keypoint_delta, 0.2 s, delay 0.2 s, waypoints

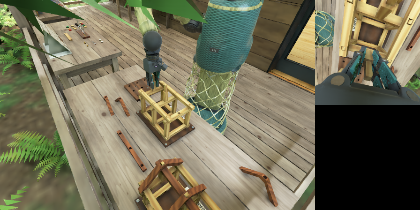R -25 538 734, -1 100 -1, -81 -1 -58, 19. Base. Camera 743, 0 69 72, 100 0 0

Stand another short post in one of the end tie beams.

R498502500516500512485500489 B500500500
